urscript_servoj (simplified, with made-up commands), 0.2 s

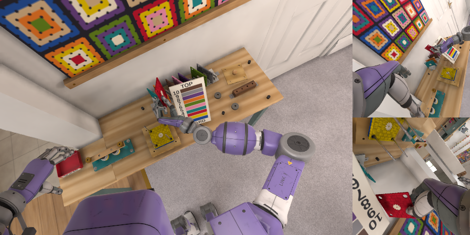R joints 77 63 -70 121 -40 -26 3, 589 -156 261, 98 -9 19, 12 98 -17, 2, tips 15 38 124, 25 54 125, 6 55 125, -10 42 56. L joints 107 60 -34 123 -92 94 -159, 441 197 407, 17 0 -98, -81 58 -14, 96, tips 15 12 123, 21 -106 124, 4 -106 125, -13 -107 122. Torso joints 426. Base. Camera 229 -174 926, 37 -1 -93, -42 -89 -16
right: servoj([1.3498, 1.1064, -1.2287, 2.1119, -0.6906, -0.4453, 0.0517])
right: rq_move(249)
right: set_thumb([0.015, 0.038, 0.124])
right: set_index([0.025, 0.054, 0.125])
right: set_middle([0.006, 0.055, 0.125])
right: set_ring([-0.010, 0.042, 0.056])
left: servoj([1.8658, 1.0540, -0.5966, 2.1435, -1.6023, 1.6321, -2.7671])
left: rq_move(0)
left: set_thumb([0.015, 0.012, 0.123])
left: set_index([0.021, -0.106, 0.124])
left: set_middle([0.004, -0.106, 0.125])
left: set_ring([-0.013, -0.107, 0.122])
set_torso([0.426])
set_base([0.000, 0.000, 0.0000])

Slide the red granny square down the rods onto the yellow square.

right: servoj([1.4349, 1.1347, -1.3364, 2.1428, -0.6083, -0.4141, -0.1360])
right: rq_move(255)
right: set_thumb([0.017, 0.052, 0.119])
right: set_index([0.023, 0.047, 0.123])
right: set_middle([0.005, 0.049, 0.122])
left: servoj([1.8635, 1.0549, -0.5973, 2.1446, -1.6033, 1.6305, -2.7673])
